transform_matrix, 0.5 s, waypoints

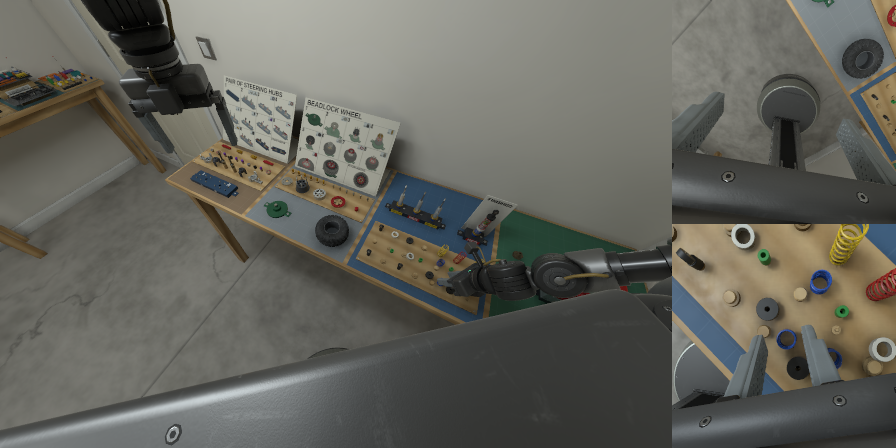R 315 -409 51, 42 14 -90, 30 -95 0, 34. L 549 169 460, 0 0 -100, 0 -100 0, 110. Base. Camera 120 -14 722, 57 -11 -81, -20 -98 0
right matrix: 0.857 0.304 0.416 0.315 0.272 -0.953 0.135 -0.409 0.437 -0.003 -0.899 0.051; gripper: 0.034
left matrix: 1.000 0.000 -0.001 0.549 0.000 -1.000 0.000 0.169 -0.001 0.000 -1.000 0.460; gripper: 0.110
base: 0.000 0.000 0.000

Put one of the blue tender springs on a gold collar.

right matrix: 0.857 0.304 0.415 0.316 0.272 -0.953 0.135 -0.408 0.437 -0.003 -0.900 0.026
left matrix: 1.000 0.000 -0.002 0.550 0.000 -1.000 0.000 0.168 -0.002 0.000 -1.000 0.460
